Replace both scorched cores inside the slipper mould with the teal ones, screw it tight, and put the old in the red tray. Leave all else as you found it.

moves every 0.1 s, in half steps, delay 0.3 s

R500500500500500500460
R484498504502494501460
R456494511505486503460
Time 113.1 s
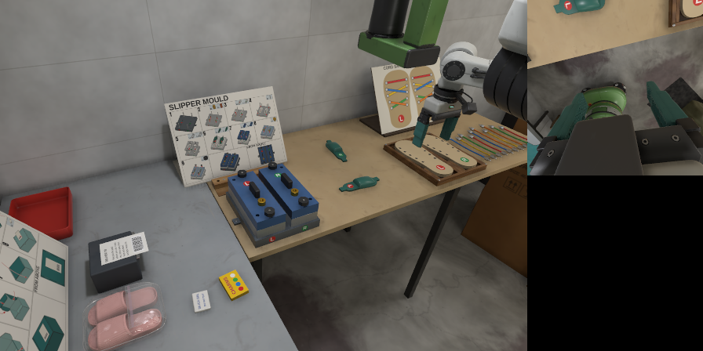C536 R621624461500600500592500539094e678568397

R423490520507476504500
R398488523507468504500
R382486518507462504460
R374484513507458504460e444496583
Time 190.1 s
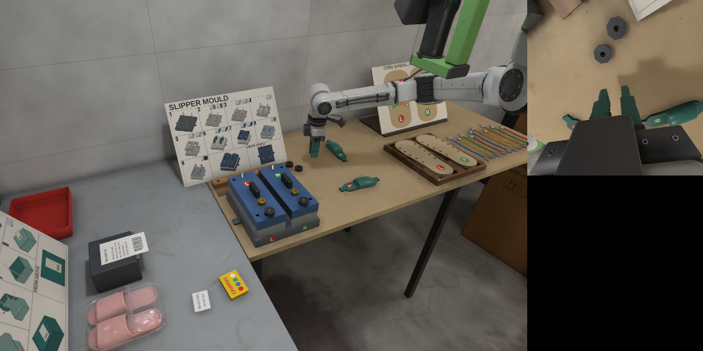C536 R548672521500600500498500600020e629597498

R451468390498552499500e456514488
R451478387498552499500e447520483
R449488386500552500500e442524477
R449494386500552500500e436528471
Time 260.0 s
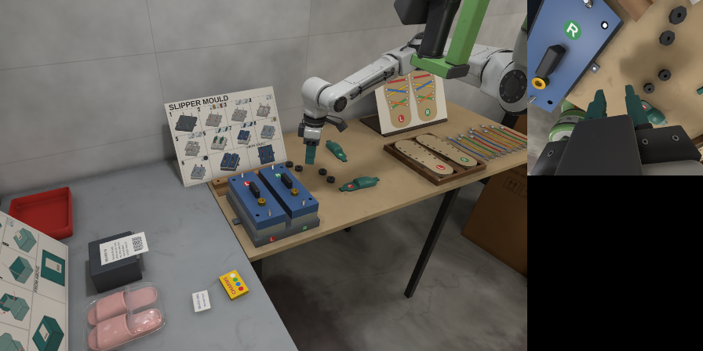C536 R536654481500600500528500596032e616572502

R390504423501562503500e395520433
R402506430501556503500e408520432
R419514440500548500500e423518434
R448524462500532500500e451518453
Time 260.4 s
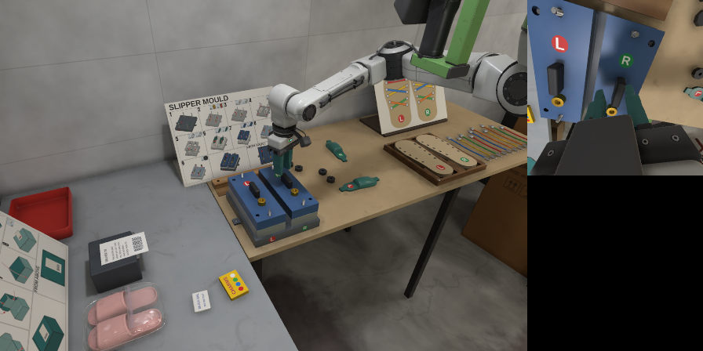C536 R512654465501600500569499572032e591576492

R477534484501514503500e479520476
R494538499501504503500
R500536500500500500476
R500522500500500500500
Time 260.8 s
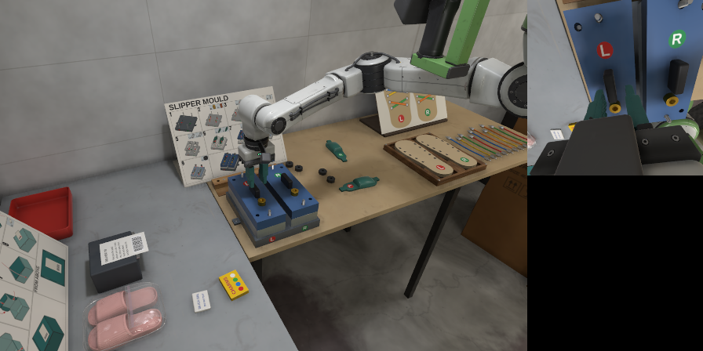C536 R496656453501600500589499546032e574580478

hold
hold
hold
hold
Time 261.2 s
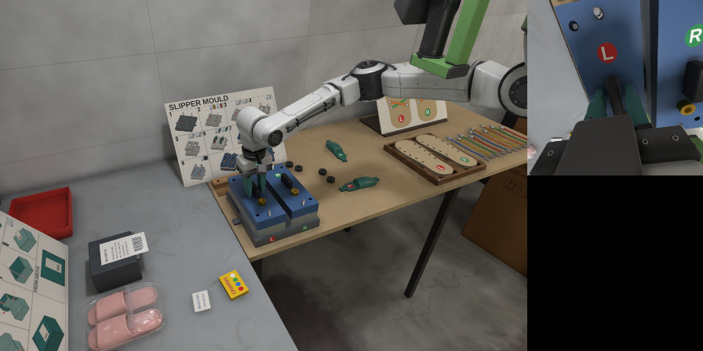C536 R494664452501600500590499543032e573584476

hold
hold
hold
hold
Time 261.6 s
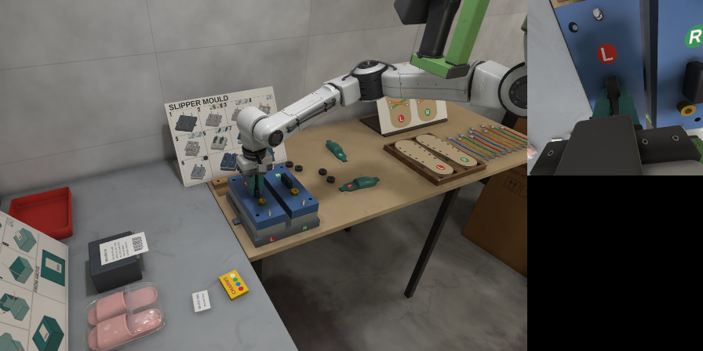C536 R494664452500600500591500542016e574584476

R500478500
R500456500
R497434501
R497422501e504458514
R502424501e504458514
R507430504e507462516
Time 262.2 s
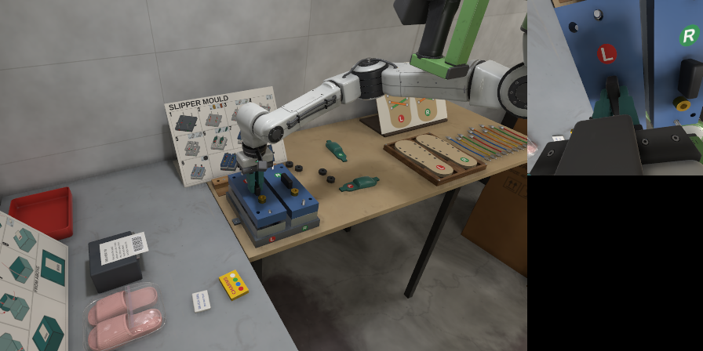C536 R494660452501600500591499543016e574583477

R529440515e530470532
R555448528e549468547
R579460540e574474560
R590474544e585486560
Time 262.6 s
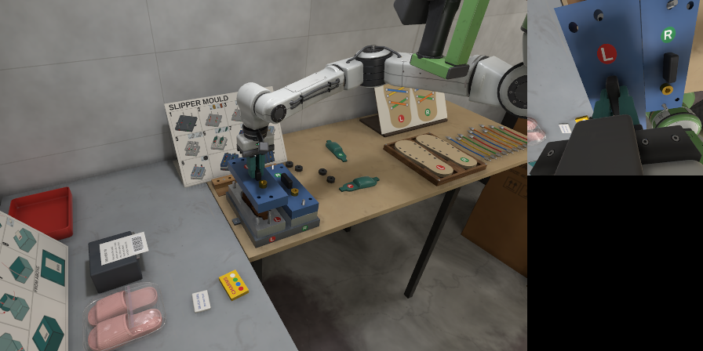C536 R495646453501600500591500543016e575576480

R595484544500500500500e592490557
R596488545e593488551
R596492545e593492543
R594496546e594492537
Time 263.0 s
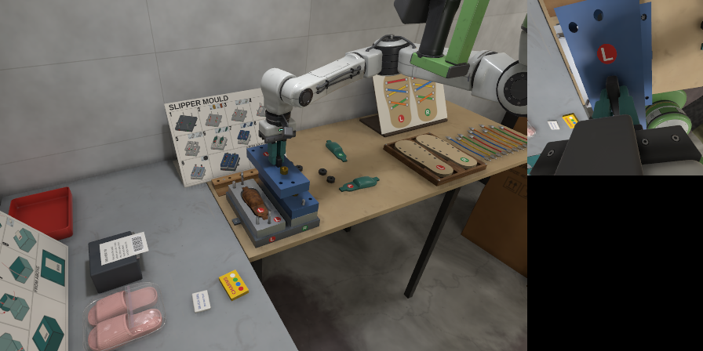C536 R512640461500600500590500543016e589572491

R591516542e592504529
R583534540e586516520
R569556532e570530511
R553574524e554542504
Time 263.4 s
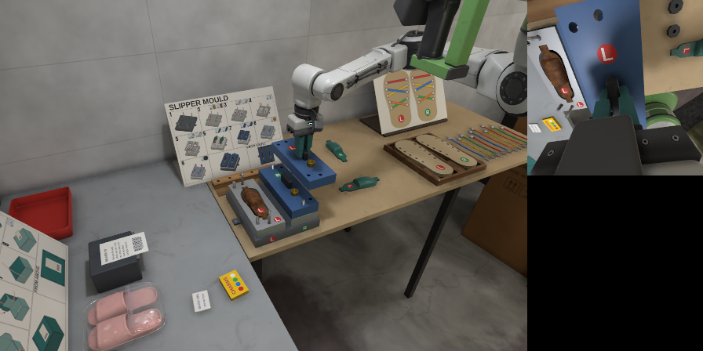C536 R533641470500600500590500543016e610570500

R536586514e530548497
R523588509e514550492
R512578503e503544490
R506558501e496534491
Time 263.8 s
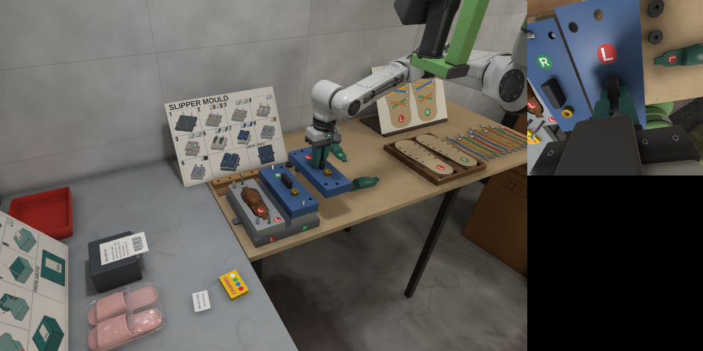C536 R546657477500600500590500543016e625578503

R500528500e496516495
Re498502499
R500488500
hold
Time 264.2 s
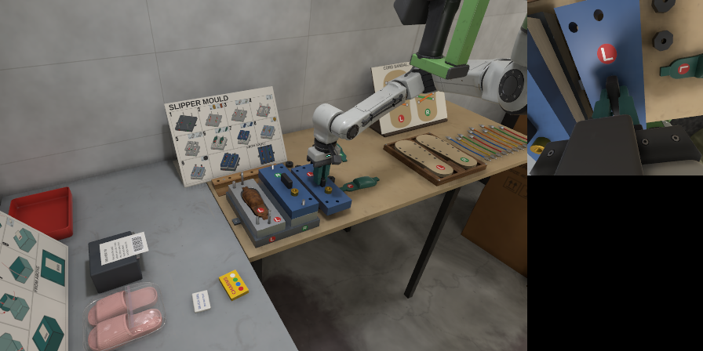C536 R549674478500600500590500543016e627588501

hold
hold
R500500500
R500512500
R501516498
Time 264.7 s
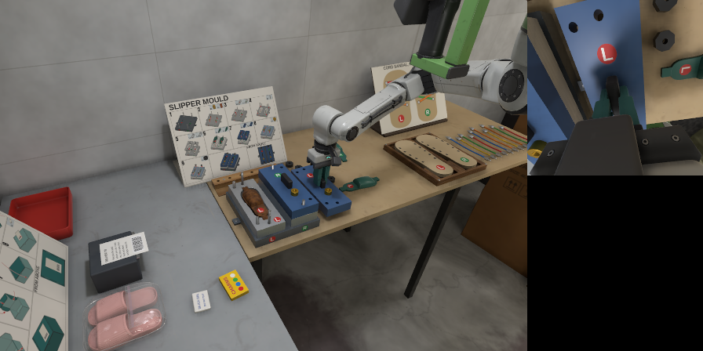C536 R549674478500600500590500543016e627589501

R499512497e495508497
R500504500e498502499
R500506500500500500516e498500499
R501502498e500498500
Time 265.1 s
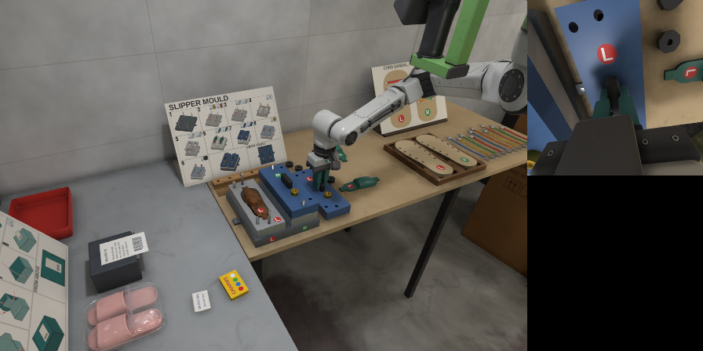C536 R549678477500600500590500543016e627591500

R501504498
hold
hold
hold
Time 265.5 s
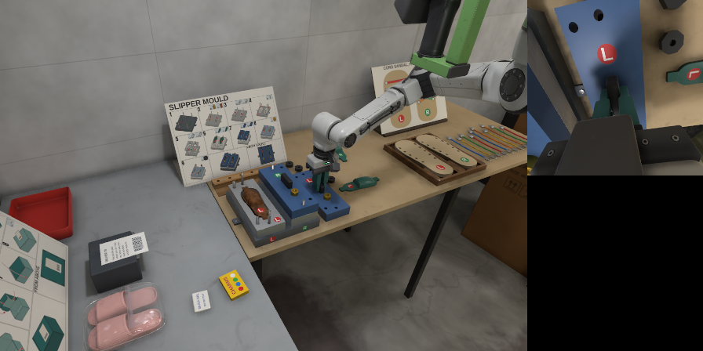C536 R549680478500600500590500543016e626592500

hold
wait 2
R500476500
R500452500500496500500
R494430499500478500500e496450514
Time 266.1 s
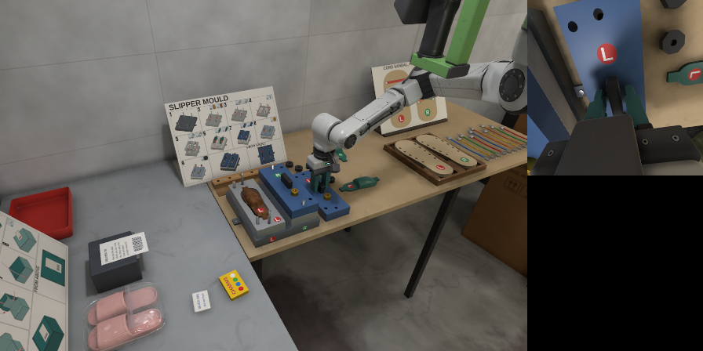C536 R549680477500600500590500543032e626592499

R483420493500458500540e480436514
R451416480500440500540e448432506
R419422468500426500540e414438493
R394442458500418500540e392456478
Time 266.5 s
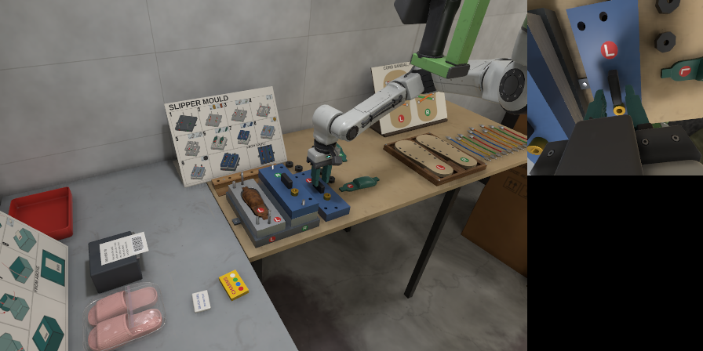C536 R548671477500600500587500549032e626586501

R384466452500418500540e378472463
R376488450500418500500
R376498450500418500500
R380510452500418500500e389510429
